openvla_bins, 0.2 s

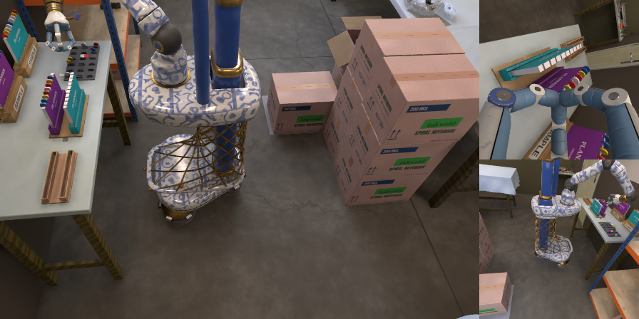R -689 -422 1429, 19 98 -5, -65 9 -75, 0, tips 0 -8 133, 7 4 133, -6 4 133. Base. Camera 1915, 6 -59 -80

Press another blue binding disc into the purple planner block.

127 123 140 144 111 125 0 128 128 128 128 128 128 128 128 128 128 128 128
